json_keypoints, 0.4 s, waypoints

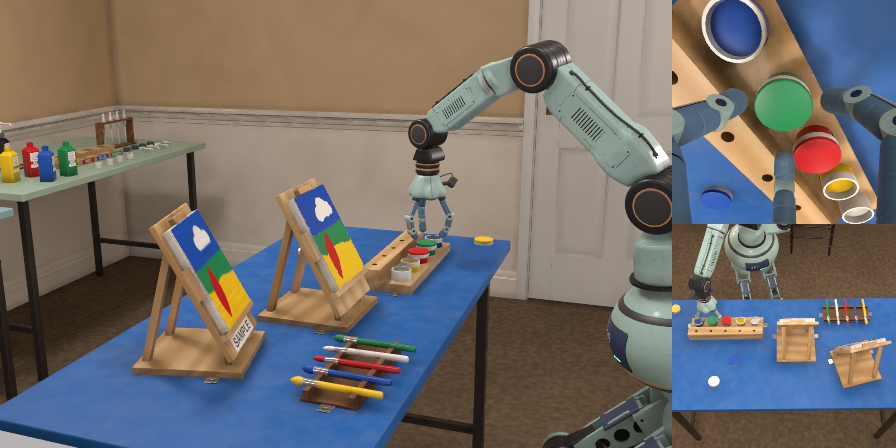R 440 -320 80, 0 -1 -100, -26 97 -1, 62, tips 0 -39 146, 34 19 146, -34 20 146. Base. Camera 427 1634 608, 12 -96 -25, -99 -12 -1
{"arm": {"points": [439.9, -319.6, 200.5, 450.2, -359.9, 80.7, 429.2, -280.6, 80.3], "thumb": [0.0, -38.7, 146.4], "index": [34.1, 19.2, 146.4], "middle": [-33.7, 19.9, 146.3]}, "base": [0.0, 0.0, 0.000]}

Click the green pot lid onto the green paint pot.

{"arm": {"points": [439.9, -319.2, 201.1, 446.8, -346.9, 81.3, 432.5, -292.8, 81.0], "thumb": [0.0, -23.5, 146.5], "index": [21.9, 12.4, 146.4], "middle": [-21.5, 12.6, 146.4]}, "base": [0.1, 0.0, 0.000]}
